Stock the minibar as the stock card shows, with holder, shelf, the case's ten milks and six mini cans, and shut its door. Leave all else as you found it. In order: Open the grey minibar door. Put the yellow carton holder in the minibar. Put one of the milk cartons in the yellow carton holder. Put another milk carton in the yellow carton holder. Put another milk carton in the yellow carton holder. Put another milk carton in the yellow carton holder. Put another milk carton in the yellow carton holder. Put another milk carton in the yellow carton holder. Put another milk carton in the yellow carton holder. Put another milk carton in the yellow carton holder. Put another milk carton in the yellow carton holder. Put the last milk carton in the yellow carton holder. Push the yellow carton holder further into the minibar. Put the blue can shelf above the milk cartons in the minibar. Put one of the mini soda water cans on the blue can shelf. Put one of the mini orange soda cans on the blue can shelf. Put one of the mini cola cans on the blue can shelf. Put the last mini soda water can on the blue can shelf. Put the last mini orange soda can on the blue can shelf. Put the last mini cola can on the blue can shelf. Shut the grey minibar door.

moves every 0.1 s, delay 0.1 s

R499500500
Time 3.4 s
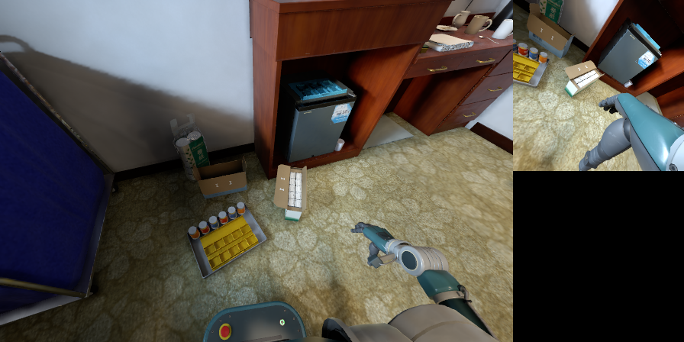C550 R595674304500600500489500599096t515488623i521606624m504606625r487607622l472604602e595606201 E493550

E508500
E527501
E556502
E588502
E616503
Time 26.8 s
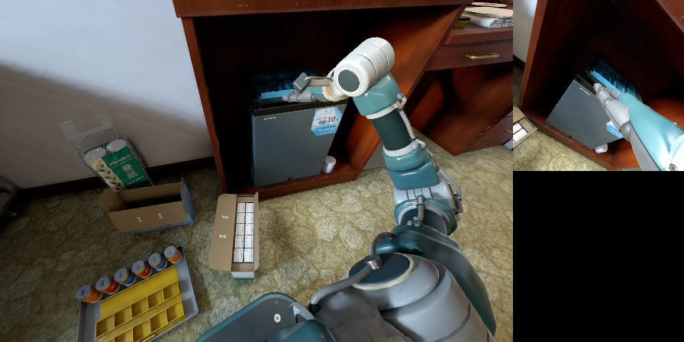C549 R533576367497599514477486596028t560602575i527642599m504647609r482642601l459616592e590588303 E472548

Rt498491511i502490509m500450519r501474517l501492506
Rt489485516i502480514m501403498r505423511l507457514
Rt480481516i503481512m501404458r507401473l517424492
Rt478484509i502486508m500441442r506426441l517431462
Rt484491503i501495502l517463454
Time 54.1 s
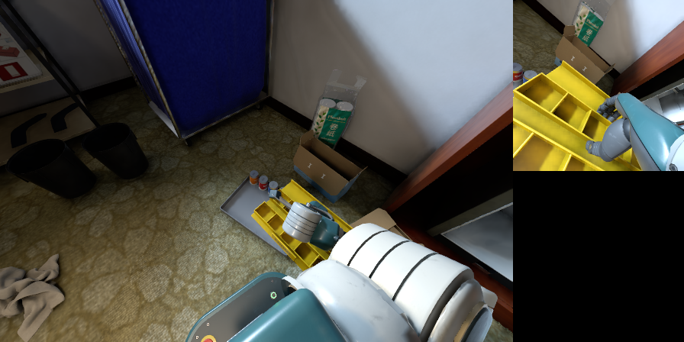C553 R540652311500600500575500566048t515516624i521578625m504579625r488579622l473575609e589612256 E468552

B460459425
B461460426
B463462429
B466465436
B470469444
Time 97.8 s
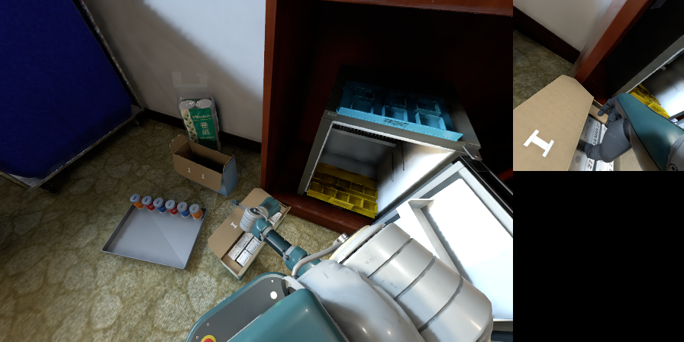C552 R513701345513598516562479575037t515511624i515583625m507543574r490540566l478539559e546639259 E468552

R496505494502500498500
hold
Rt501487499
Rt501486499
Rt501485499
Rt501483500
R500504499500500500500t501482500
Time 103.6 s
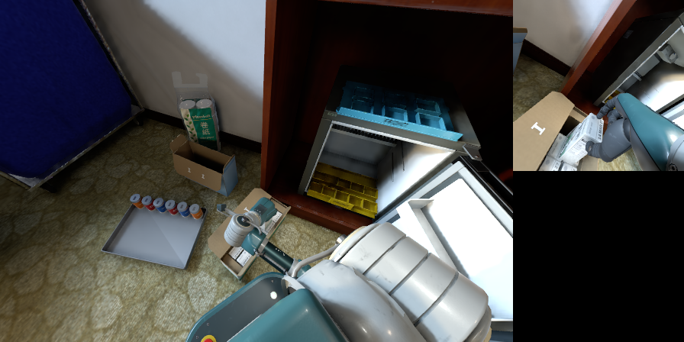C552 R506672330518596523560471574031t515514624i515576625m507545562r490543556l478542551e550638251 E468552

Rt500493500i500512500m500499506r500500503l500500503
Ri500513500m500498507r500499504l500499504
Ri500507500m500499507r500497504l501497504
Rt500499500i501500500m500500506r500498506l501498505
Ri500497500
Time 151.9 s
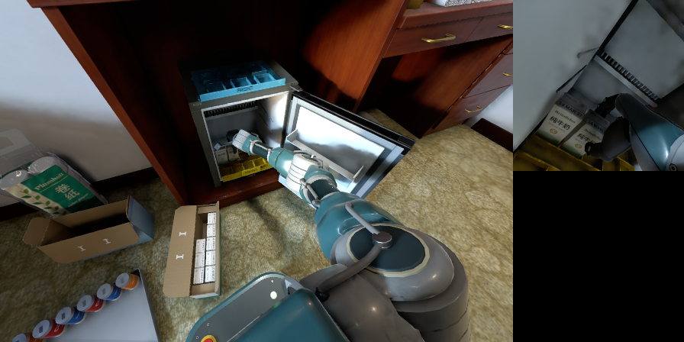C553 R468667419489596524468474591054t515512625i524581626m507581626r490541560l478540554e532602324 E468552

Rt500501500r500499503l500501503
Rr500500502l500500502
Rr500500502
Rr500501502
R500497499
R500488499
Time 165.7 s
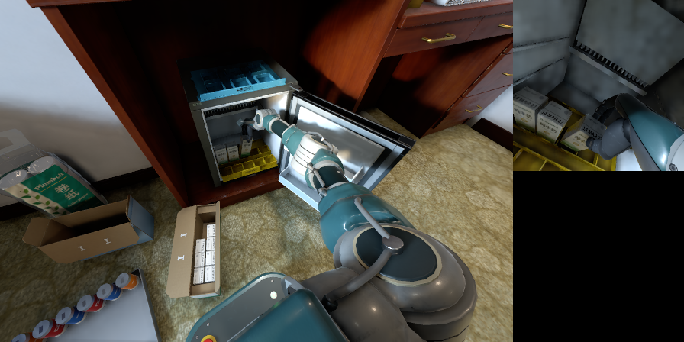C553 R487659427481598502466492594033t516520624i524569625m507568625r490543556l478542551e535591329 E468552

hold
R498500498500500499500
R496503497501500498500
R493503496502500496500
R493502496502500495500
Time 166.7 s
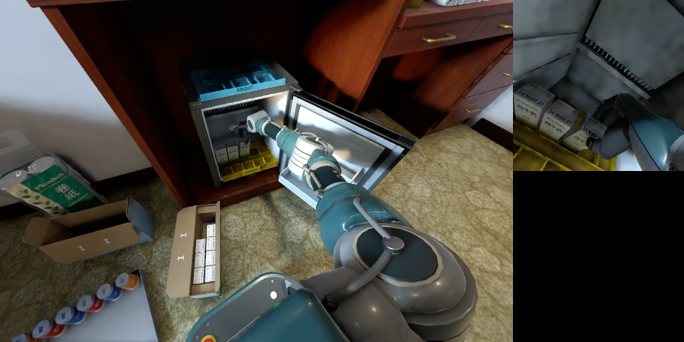C553 R483661425491599506465492593033t516520624i524569625m507568625r490543556l478542551e533592329 E468552

hold
R500498499
hold
R498500498500500498500
R495504496501500495500
R493507495502500495500t501516497i499493499m499492497
R496507496501500497500t500501500i500501500m500500501
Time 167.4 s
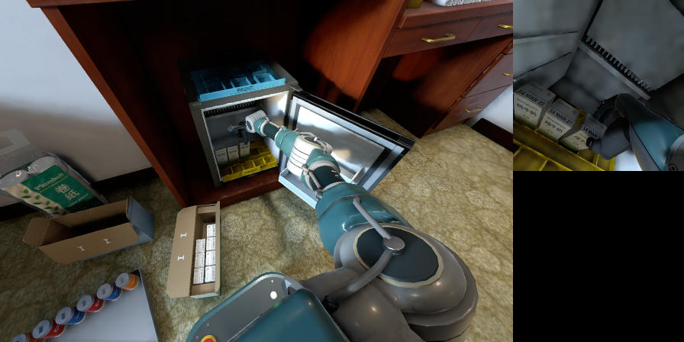C553 R483661425494600507465492593033t516520624i524568625m507568625r490543556l478542551e532591330 E468552

Rt500499500m500501500
Rt501500500i500502500m501502500
Rt501499500i500502500m500503500
Rt501499500i500503500m500503500
Rt500494499i500509500m500508500r500500503l500499503
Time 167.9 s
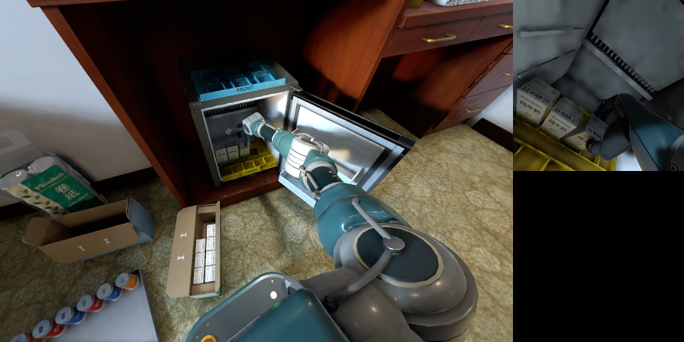C553 R482663424497600507465492593038t516517625i524570625m507570625r490543556l478542551e530592329 E468552

Rt500494499i500509500m500509500r500499504
Rt499496500r500497505l501498506
Rt499500500r500498505
Rr500500504l500500503
Rr500501503l500500502
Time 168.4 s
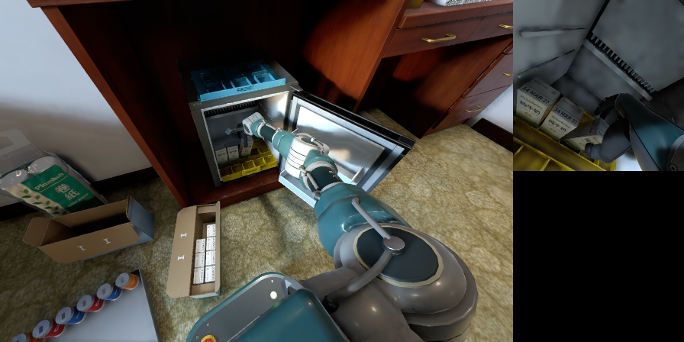C553 R482663424497600507465492593053t515511624i524580625m507580625r490540562l479539556e530592329 E468552

Rr500500502l500500502
Rr500500502
hold
Rr500500501l500500501
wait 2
R500491498
R500479498
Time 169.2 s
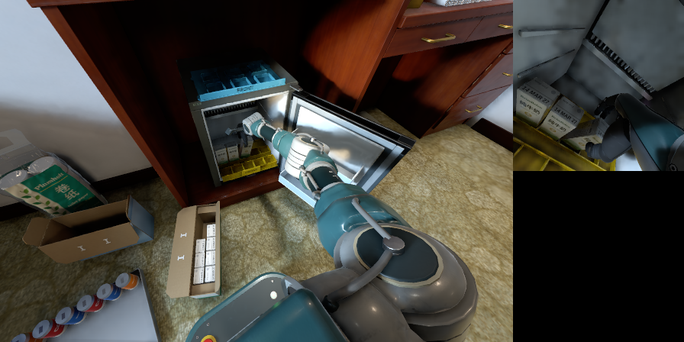C553 R482663424497600507465492593052t515513624i524580625m507580625r490541566l478539560e530592329 E468552

R500475490e525491503
R500481473
R501487460
R503490452499500500500
R508493443
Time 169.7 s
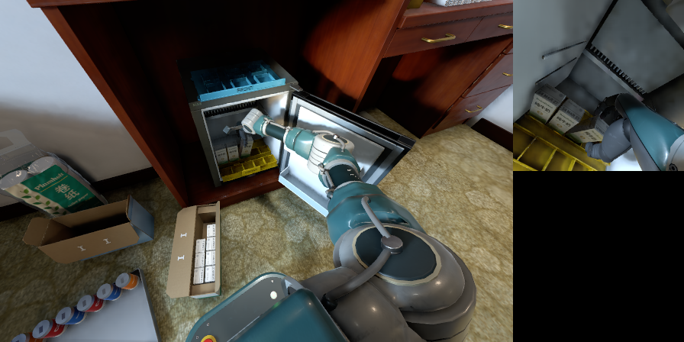C553 R482654415497600508465491593052t515513624i524580625m507580625r490541566l478539560e547590328 E468552

R513496435
R515497432
R513498433e539492483
R507501435e528493487
R499506437498502500500t500501500i500499500
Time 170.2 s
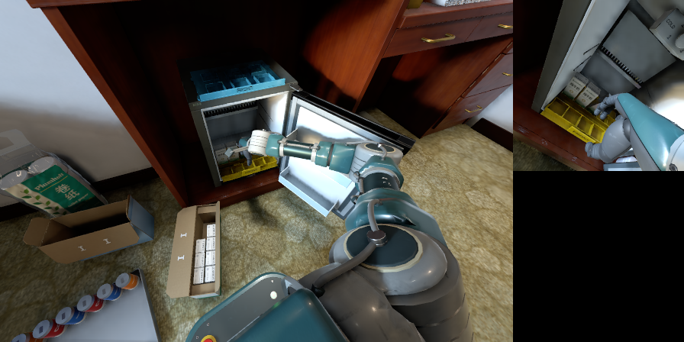C553 R487651382497600509465491593052t515513624i524580625m507580625r490541566l478539560e572588319 E468552

R488512441496507499500
R477517444495512499500t500502500m500499500
R467521447495515499500t501508500i499497500m500496500r500500499l501500499
R462524449495515499500t500501500i500499500m500500501r500499500l501500500
R460525449495515498500t500508500i500495500m500496500r500500499l500500499e448541493
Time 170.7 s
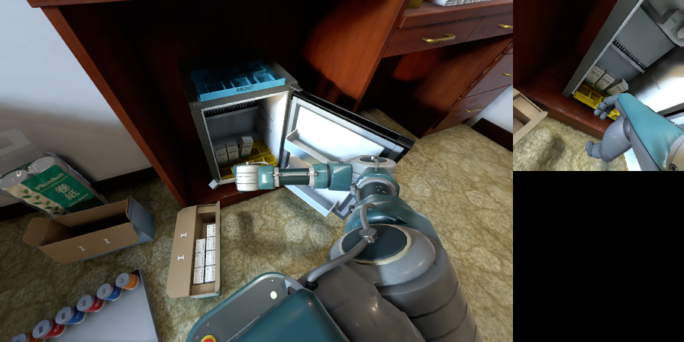C553 R479658351498600503480496598049t515515624i524579625m506579625r490541566l478539559e567598316 E468552

R460525450496515498500t500499500i500499500m500499500r500500501l500500501e446538489
R460524450496514499500e445536483
R466521457497512499500t500497500
R482511477498507499500
R495502494499502500500
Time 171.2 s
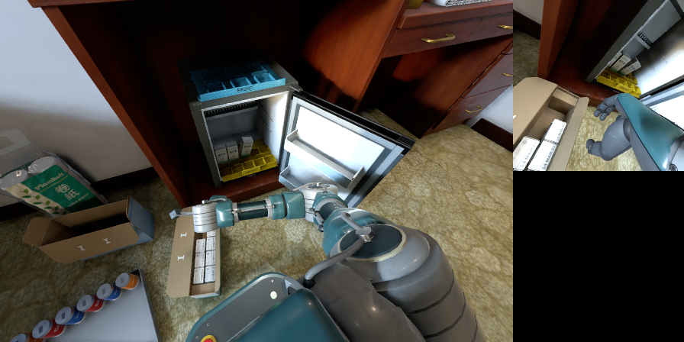C553 R458671325500600496507504600044t515517624i523576625m506577625r490541566l479539560e540618309 E468552

hold
hold
R500500500
hold
R501501501
hold
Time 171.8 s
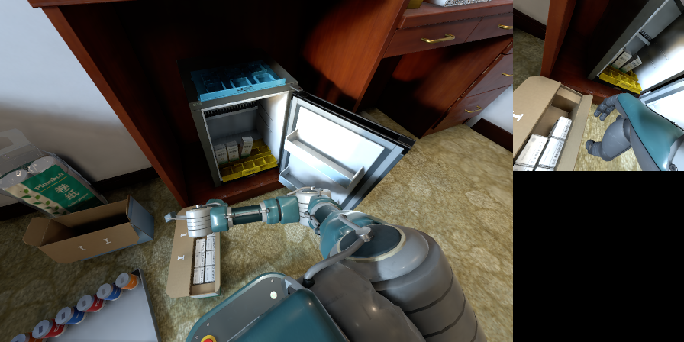C553 R457672323499600495509505599045t515517624i523577625m506577625r490541566l479539560e538619308 E468552

hold
hold
B500500503
B498502515
B495504533
B493506548
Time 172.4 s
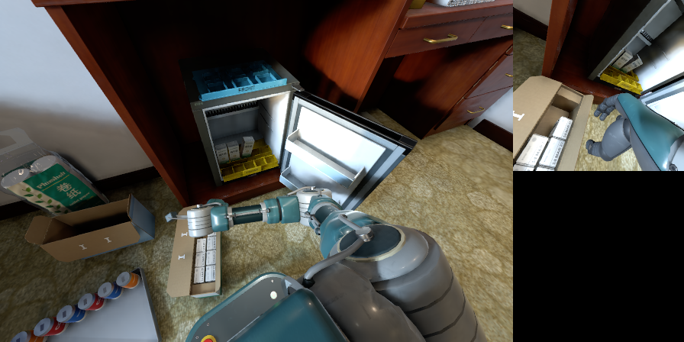C553 R457672323499600495509505599045t515517624i523577625m506577625r490541566l479539560e539619308 E468552

B493507554
B494506548
B496504534
R500500500 B498502514
hold
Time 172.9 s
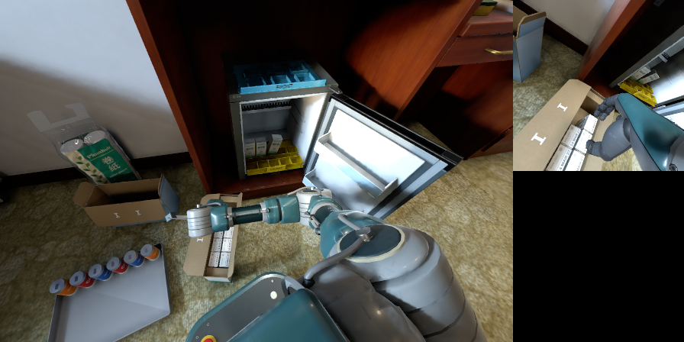C552 R457672323500600495509505599045t515517624i523577625m506577625r490541566l479539560e539619308 E468552

hold
hold
hold
hold
Re501506493
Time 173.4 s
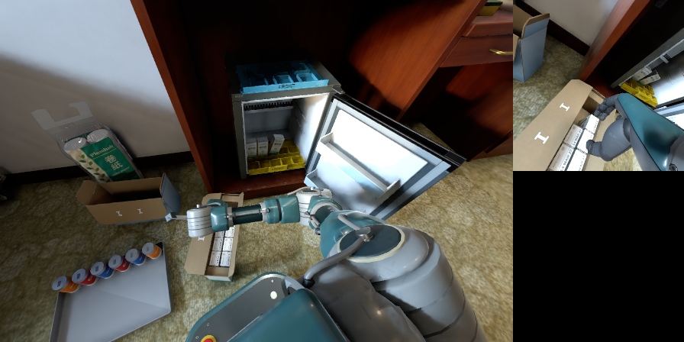C553 R457672323499600495509505599045t515517624i523577625m506577625r490541566l479539560e539619308 E468552

R499499500e502516480
Re501522469
Re499523465
Re497522463
R499500499e495521462
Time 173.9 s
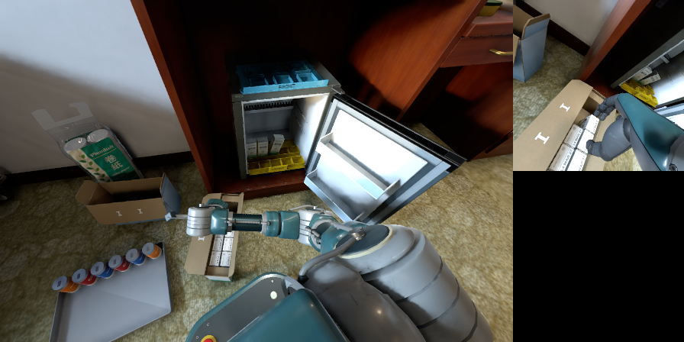C553 R457672324500600494509506599045t515517624i523577625m506577625r490541566l479539560e539628297 E468552

Re492519460
R499499500e490516459
Re488514458
R500500500501500500500e490509469
Re492508475
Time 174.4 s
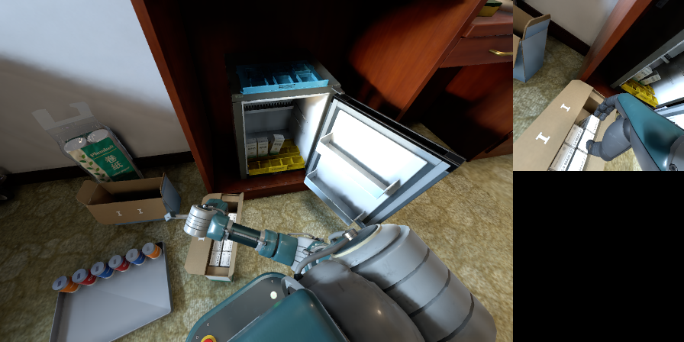C552 R457672324500600494509506599045t515517624i523577625m506577625r490541566l479539560e534636278 E468552

hold
R500499500
hold
R500502499
R501516495499500500500e509498507
R503534492497499500500e512498505
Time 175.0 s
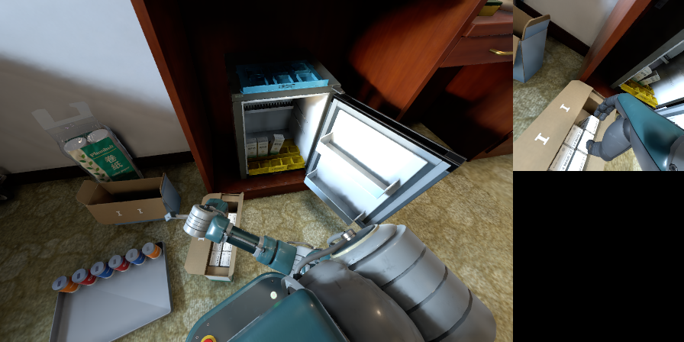C552 R457672324500600495509505599045t515517624i523577625m506577625r490541566l479539560e532638272 E468552

R502546494e508500498
R501548497499500501500e502501494
R500532499e500501496
R500511499
hold
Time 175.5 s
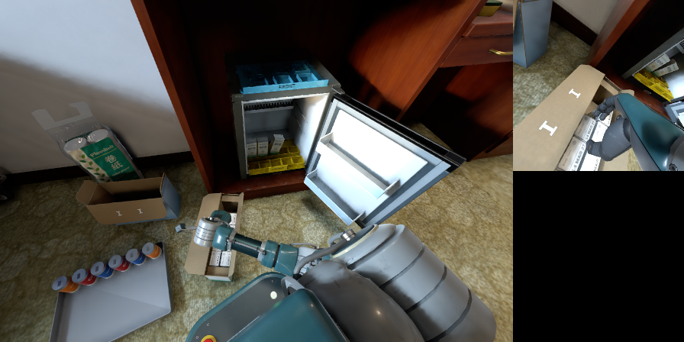C552 R458693321500600491508509599045t515517624i523577625m506577625r490541566l479539560e535638272 E468552

R500499500
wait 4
R500499500
hold
hold
R500472500t500498500i500502500m500502500
R502446502t500497500i500503500m500503500
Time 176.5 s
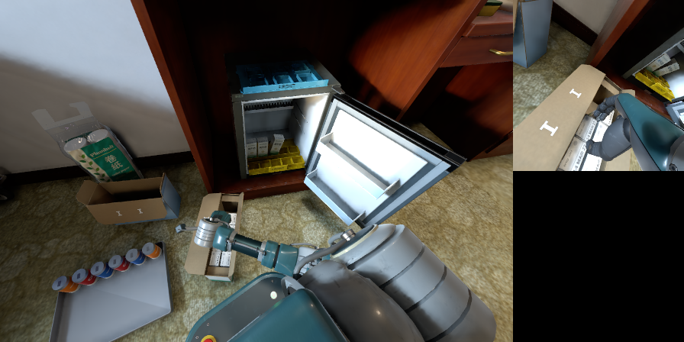C553 R458692321499600491508509599045t515517624i523577625m506577625r490541566l479539560e535638272 E468552

R511444509502499500500t500494500i500506500m500506500
R522455517503498499500i500505500m500505500e519494517
R535468526504496499500
R544477534505495499500
R549481537505494499500t500499500i500501500m500501500
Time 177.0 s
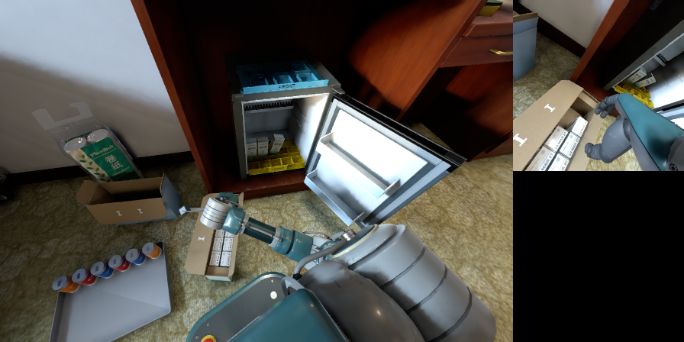C552 R470668330500600497504503600057t515511624i523583625m507583625r490541566l479539560e544635278 E468552

R549481538506494499500e549478516
R549482538506495499500e550474514
R549482538506495500500t500499500i500501500m500501500e548471511
R549482538506495500500e547468509
R548482538506495499500
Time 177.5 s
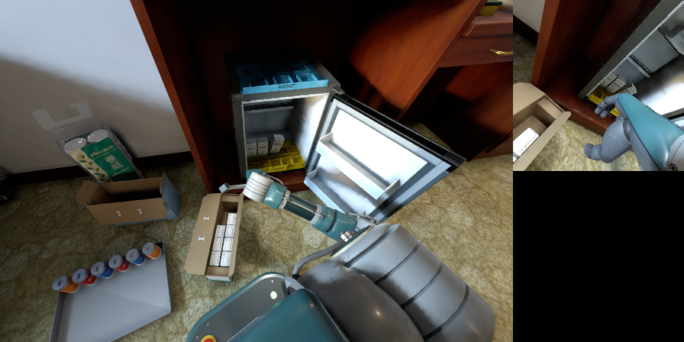C553 R497658351501600507493493600059t515510624i523584625m507584625r490541566l479539560e570623285 E468552

R546483540506495499500
R542484542506495500500
R535487547505496500500
R527491552503498500500
R518494557502499500500
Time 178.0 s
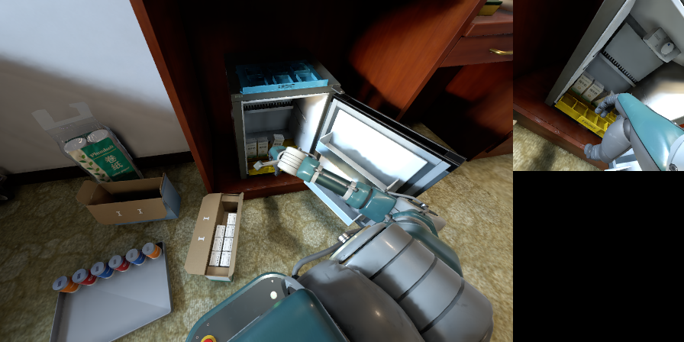C553 R519650376501599517484484597060t515510624i523584625m507584625r490541566l479539560e587606290 E468552

R511497561
R507499564
R505500564
R505501560
R505504555
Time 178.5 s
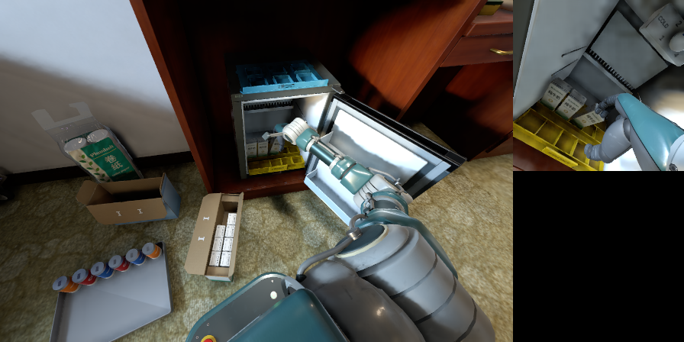C553 R525649409500599517484483597060t515509624i523584625m507584625r490541566l479539560e576604305 E468552

R507508549
R507510541
R504506523
R499502506
R498501499501500499500
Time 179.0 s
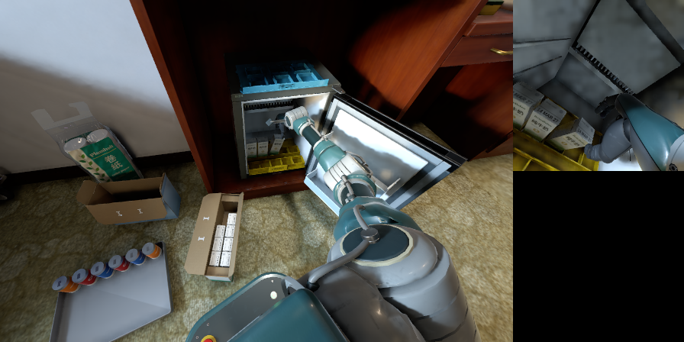C553 R529653429500599517484483597060t515509624i523584625m507584625r490541566l479539560e558600319 E468552

hold
R499501499
R501506501500501504500
R503512504499503507500
R503515505498503507500
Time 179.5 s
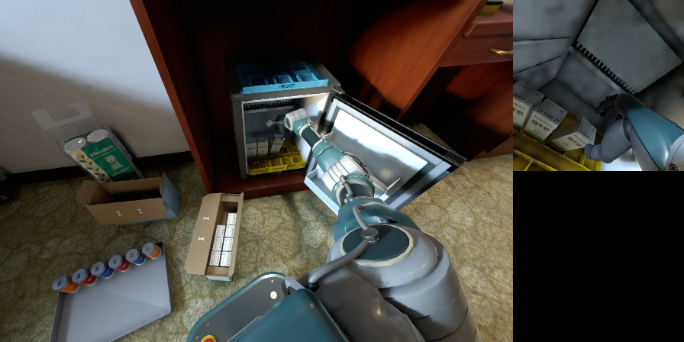C553 R529655430497598517486483597060t515509624i523584625m507584625r490541566l479539560e557601319 E468552

R501514503499502506500
R499513501500501504500
R498512499
R497511499500500500500
R497510499
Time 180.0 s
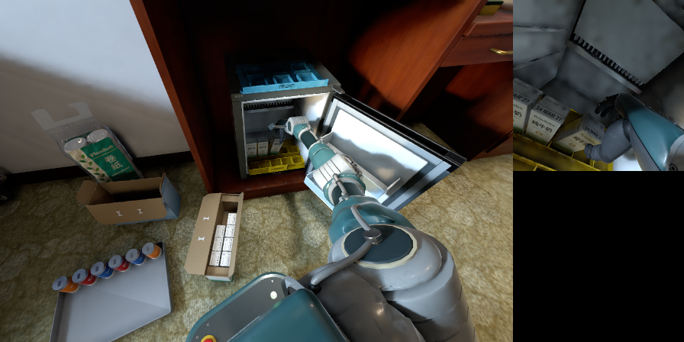C553 R529663431490598515489483598060t515509624i523584625m507584625r490541566l479539560e551601321 E468552

R498505498
R499501498
hold
Rt500504500i500497500m500497500
Rt500509500i500492500m500492500
Rt500513500i500488500m500488500
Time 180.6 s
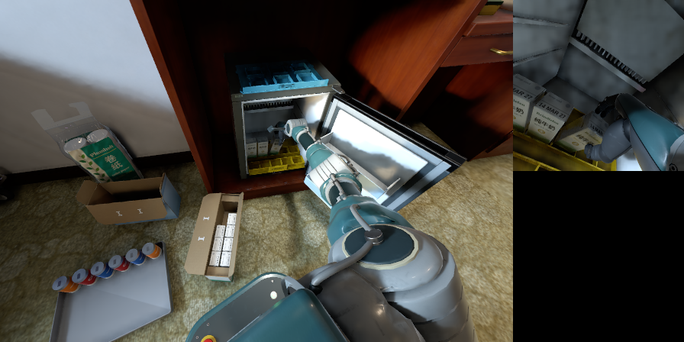C553 R528666431490598515489484598059t515510624i523584625m507584625r490541566l479539560e549602321 E468552

Rt500511500i500488500m500488500
Rt500510500i500489500m500489500
Rt500501500i500501500m500500499l500500499
Rt502517496i499496498m499495497r500500498l500500498
Rt503532490i498489497m499489495r500500497l500500497
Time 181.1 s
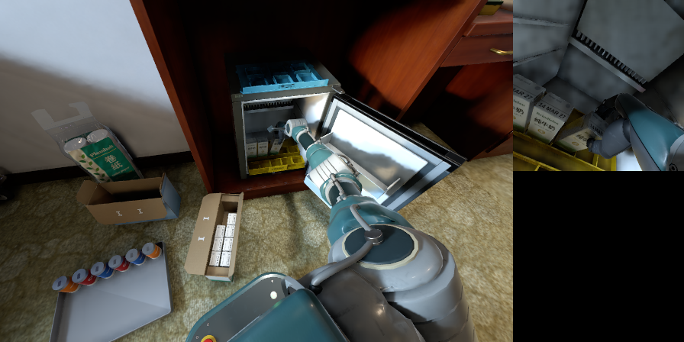C553 R528666431490598515489484598036t515519625i524571626m507571626r490541566l479539560e549602321 E468552

Rt504536486i498484495m499484494l501500497
Rt503533487i499483495r500500497
Rt504536486i498479494m499479493r500500497l501501498
Rl500500498
Rr500500497l500500498
